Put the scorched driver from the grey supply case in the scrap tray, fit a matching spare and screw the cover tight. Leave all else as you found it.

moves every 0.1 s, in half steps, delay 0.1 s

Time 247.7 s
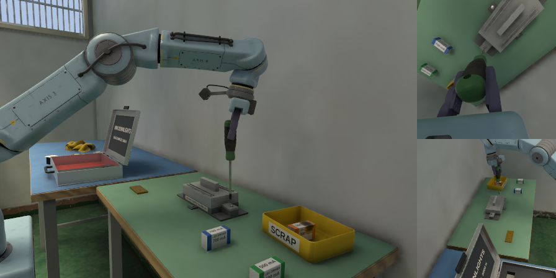C507 R514517421479598498494501600031e445471408

R487500490500384500500e467468503
R488500488498382500500
R492498483500382500500
R497498481500384500500
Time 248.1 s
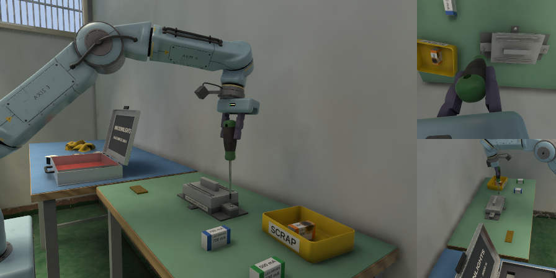C507 R511517419488598482419501558031e438464408

R501500482500384500500
R504498484500384500500
R508498485500384500500
R510500487500388500500
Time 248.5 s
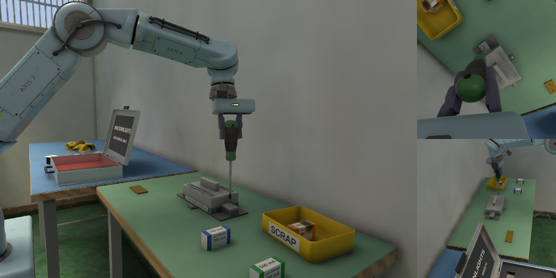C507 R511517416507598480404501473031e431456401

R511500492500396500500
R509498493500416500500
R507500497502440500500
R504500499500468500500
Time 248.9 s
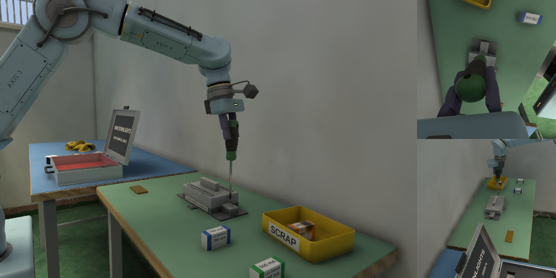C507 R513517413519598490449501414031e427453393

hold
hold
hold
R507512497
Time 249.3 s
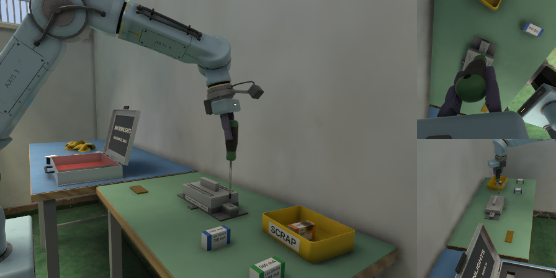C507 R514517413521598493462501407031e427452391

R511524496
R509526497
R500520500502504500500
R496510501502522500500
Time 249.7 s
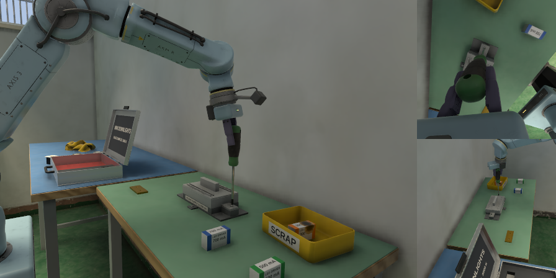C507 R515521413520598493462501408031e429454391

R493508503500546500500
R491508509500576502500
R486508510500598500500
R488508512502610500500
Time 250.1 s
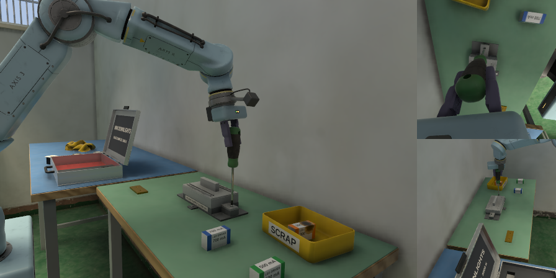C507 R514521413517598487433501425031e430454395

R490508515502616500500
R495506518502618500500
R497508520500618500500
R501508518500620498500
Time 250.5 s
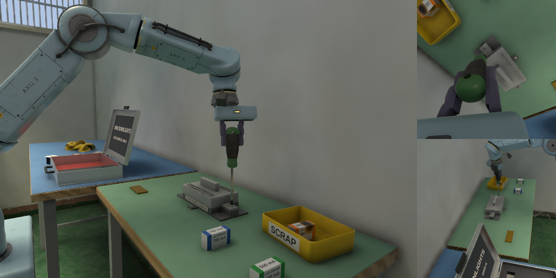C507 R512522416501598479400501501031e434459404

R506508517500620498500
R510508516500620498500
R514508514500620500500
R515508510500616500500
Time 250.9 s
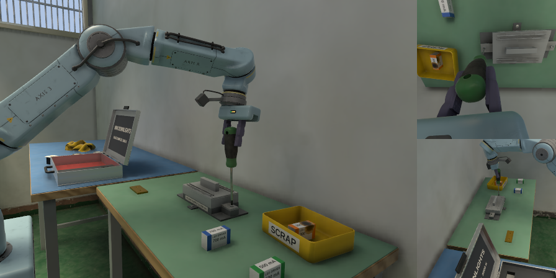C507 R512522420484598486439501580031e441468410

R517508507500614498500
R516508502500614500500
R518508499500610500500
R517508494500608500500
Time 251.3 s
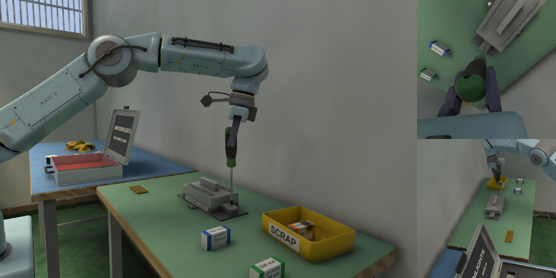C507 R516521421479598504521501598031e446472410

R515508492500608502500
R514508490498608502500
R510508487498610502500
R508508485498608502500
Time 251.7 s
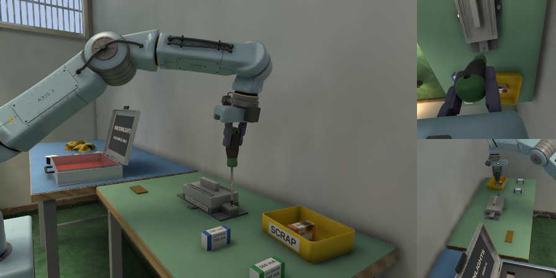C507 R519521420489598519586500552031e444471411

R504508484500608502500
R502508484500608502500e471492546
R498508486500608502500
R494508487497608504500
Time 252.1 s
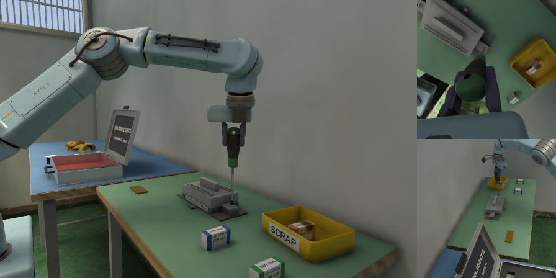C507 R520522416506597522596500473031e437467417

R492506487500608502500
R488506488500610502500
R487506492500610502500
R484506496500610502500
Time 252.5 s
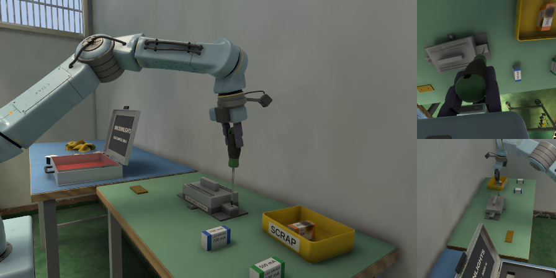C507 R519522413519597512546501411031e431468430

R482506499500612502500
R481506503500614500500
R485502506500596500500
R491490505500552500500
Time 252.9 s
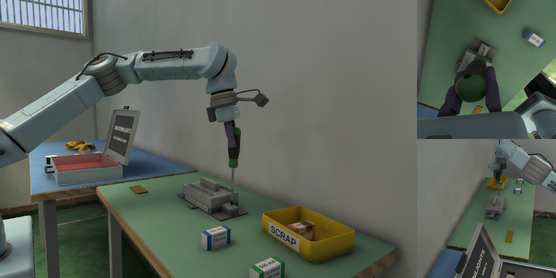C507 R515522412521598494464502407031e429478444

R500482500500498500500
R509480497502442500500e497464467
R516490498502404500500
R518492501500390500500
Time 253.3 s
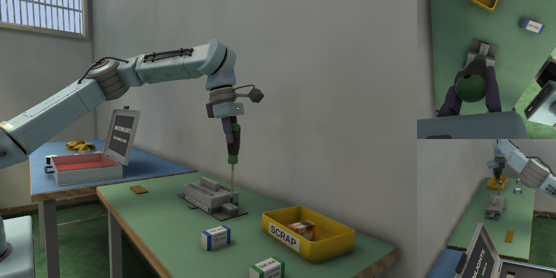C507 R515519413520598493462501408031e429478444

R518490505500388500500
R517492509500390502500
R515494510500392502500
R510498512502394500500
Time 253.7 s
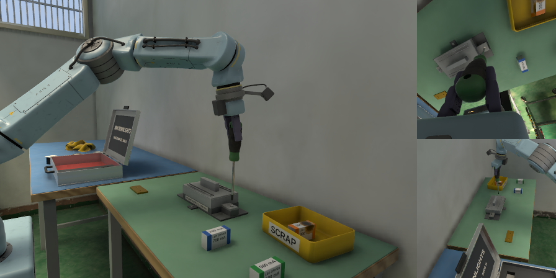C507 R519518413519598510544501410031e431467429

R508500513502394500500
R504500515500394500500
R502500516500392500500
R500500516500394502500
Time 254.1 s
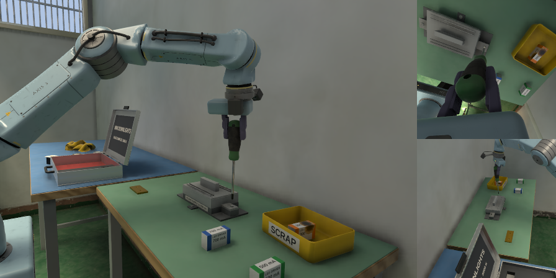C507 R521517417506598521595501470031e437466416

R498502514500398502500
R494502513500398500500
R490500511500398500500
R488500510500398500500
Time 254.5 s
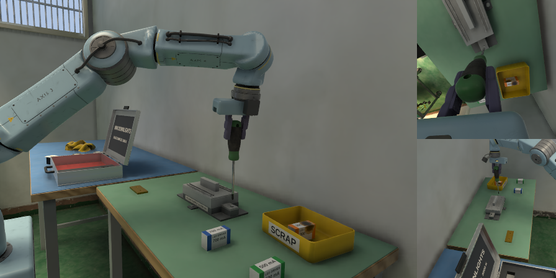C507 R520517420489598519588501547031e445471409

R487500508500398500500
R485500506500398500500
R488500502500412500500
R490500499498432500500
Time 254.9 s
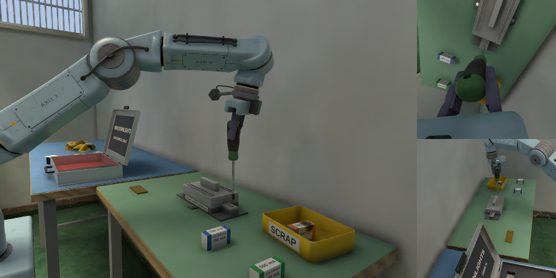C507 R517517421479598506530501595031e447474408

R494498499498458500500
R498498502500482500500
R500500500
hold
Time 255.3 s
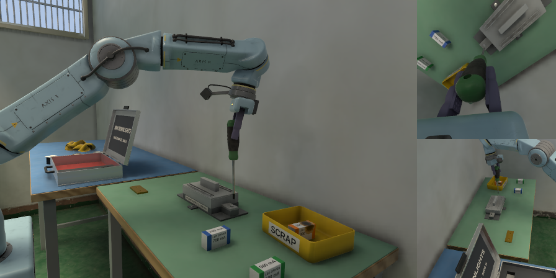C507 R516517422479598498495501600031e447474408

hold
R496508499
R488520500
R488526500
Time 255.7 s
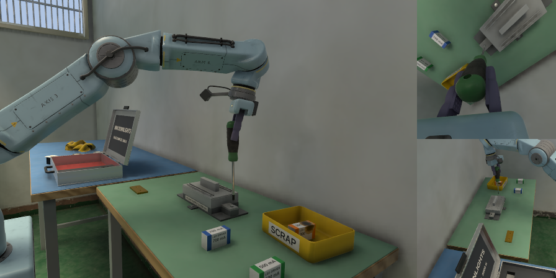C507 R515519421479598498495501600031e446473408

R494522501
R502514500500514500500
R508514501500536502500e507510507
R514514500500560502500e509512507
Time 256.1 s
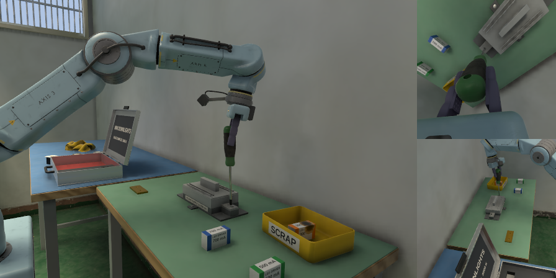C507 R514521421479598500503501600031e444471409

R514514500500580500500e506506503
R515514496500590500500e498500502
R515514494500592500500e493496505
R515514492500592500500
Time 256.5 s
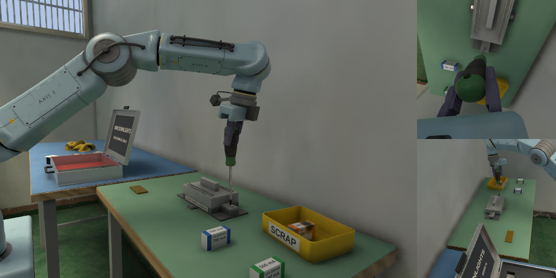C507 R517521421483598512560501580031e445472409

R513514492500592500500
R512514490500592500500
R508514489500592500500
R505514491500568500500
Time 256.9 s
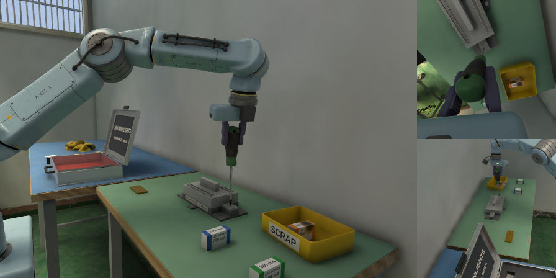C507 R519521419494598521597501523031e442469411

R505514497500530500500
hold
hold
R502512502
R502502502
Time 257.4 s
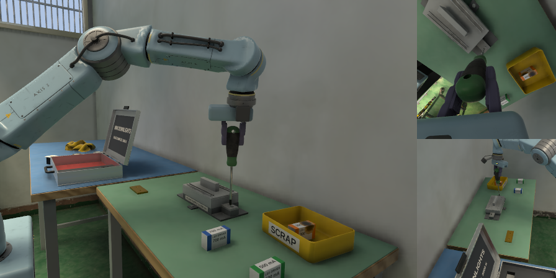C507 R520521418499598522600501501031e439467413

R502492502500494500500
R499488506500464500500
R497488508500432500500
R499490510500420500500
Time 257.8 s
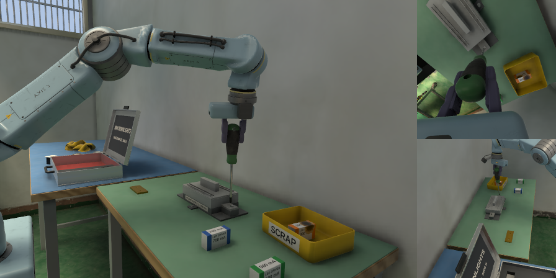C507 R520519419495598521598501520031e440468412

R497490510500416502500
R493492509500416502500
R493496507500418500500
R491496503500428500500
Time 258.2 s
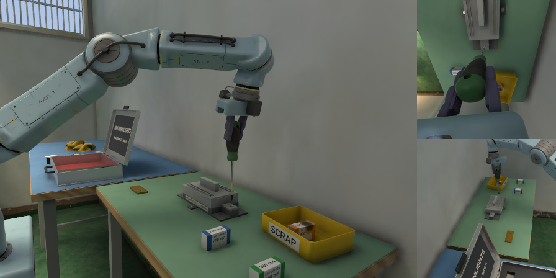C507 R519517421483598514567501575031e446472408

R494500501500444500500
R498502502500470500500
hold
hold
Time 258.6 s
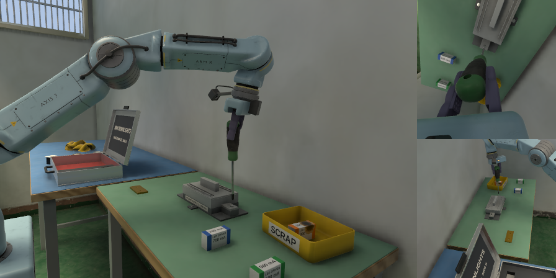C507 R518517421480598507538501592031e447474407

R496512501
R493524503
R495524503
R500518500500502500500
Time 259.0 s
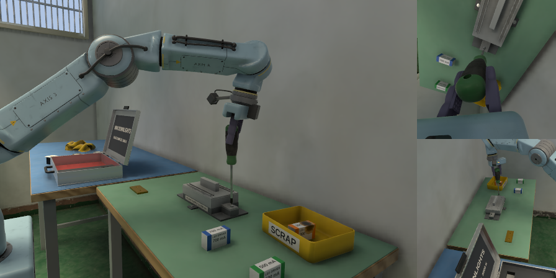C507 R517521421480598508538501592031e446473408

R504510499500522500500
R507508497500546500500
R511508496500570500500
R511508494500586500500e488492514
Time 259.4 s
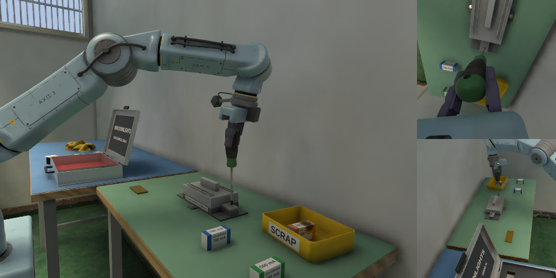C507 R518522421483598512559500581031e446472408

R512508490500592500500
R510508489500594500500
R508508487500594502500
R506508487500594502500
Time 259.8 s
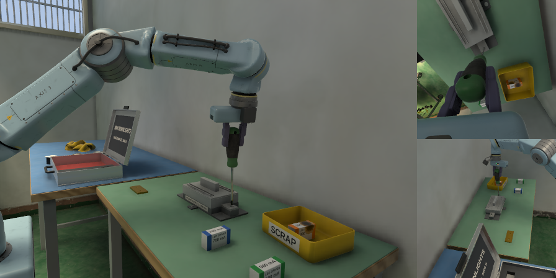C507 R520522419495598521597500526031e442469411

R504508486500594502500
R502508488498590502500
R501506492498560502500
hold
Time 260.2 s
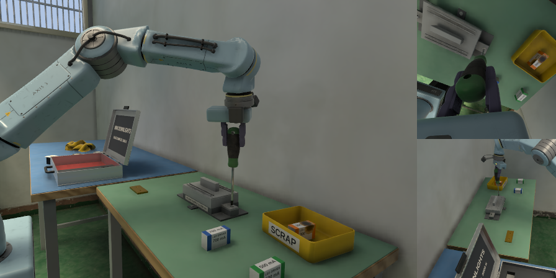C507 R520522416508598520593500464031e437466417

R500506498
hold
hold
R500504500500500502500
R500498500500494502500
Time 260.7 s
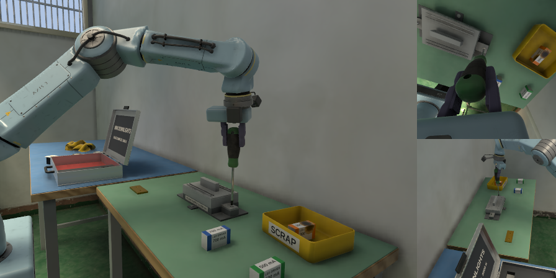C507 R520522416508598520592500461031e436466417

R500480502
R498458502498496500500
R495440503500484500500
R491436509500468500500
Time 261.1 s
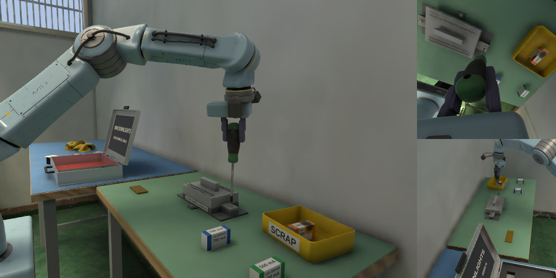C507 R520517416507598520593501464031e436465416

R483452518500444500500
R476476525500422500500
R474490528500408502500
R469494530500400502500
